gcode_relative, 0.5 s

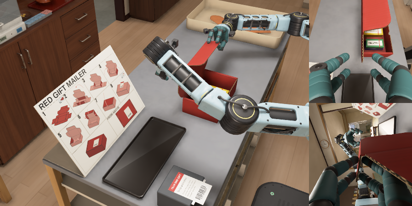R 547 -85 1070, 1 100 0, -14 1 -99, 4, tips 19 -10 131, 19 10 131, -19 4 128, -19 -17 131. L 592 190 1070, -1 -62 -79, -100 0 1, 43, tips 19 30 131, 19 -30 131, -19 -30 131, -19 30 131. Base. Camera 186 1087 1764, 37 -67 -64, -88 -47 -1

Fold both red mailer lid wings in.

T1 G91 G1 X7.0 Y-52.3 Z11.6 A-6.2 B0.8 C0.4 S40.7
T1 M100 (thumb) -0.5 -15.0 0.5
T1 M100 (index) 0.0 12.2 0.0
T1 M100 (middle) 0.0 17.6 2.4
T1 M100 (ring) 0.0 -8.4 -0.2
T2 G91 G1 X-0.1 Y-0.3 Z0.3 A0.0 B0.0 C0.0 S40.4
T2 M100 (thumb) 0.0 5.8 1.8
T2 M100 (index) 0.0 -8.6 2.8
T2 M100 (middle) 0.0 -8.6 2.8
T2 M100 (ring) 0.0 8.6 2.8
